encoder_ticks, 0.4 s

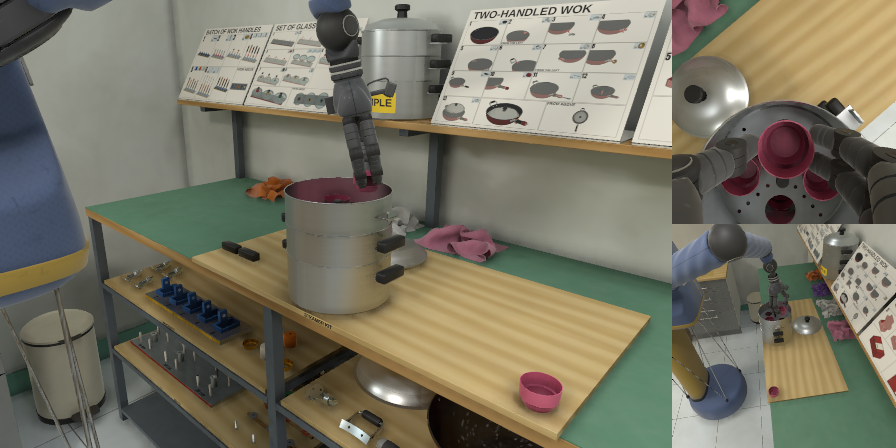R joints 121 29 -122 121 -72 6 -51, 687 -165 265, 15 -15 -98, -69 -73 1, 46, tips 0 -34 176, 15 34 178, -15 35 177. Torso joints 786. Camera -45 -806 473, 68 67 -31, 70 -71 0
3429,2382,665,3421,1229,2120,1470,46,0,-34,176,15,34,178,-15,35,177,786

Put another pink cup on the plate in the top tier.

3384,2374,644,3416,1250,2069,1475,31,0,-30,175,15,30,177,-15,32,177,787
